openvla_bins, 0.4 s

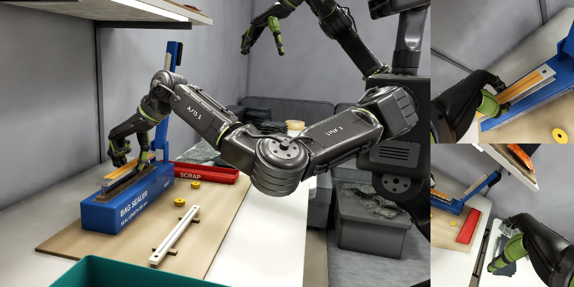R 139 -274 1004, -4 97 25, -87 -16 46, 96, tips 15 -12 123, 21 106 124, 4 106 125, -13 107 122, -28 104 102. L -205 53 821, -5 97 25, 96 11 -24, 25, tips 15 -25 124, 24 -64 126, 7 -65 125, -10 -42 56, -22 -42 51. Base. Camera 385, 4 -97 -25

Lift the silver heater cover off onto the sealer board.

128 128 128 128 128 128 255 128 128 128 128 128 128 128 128 128 128 128 128 128 128 128 179 126 144 126 126 129 26 128 128 128 128 128 128 128 128 128 128 128 128 128 128 128 128 128 128
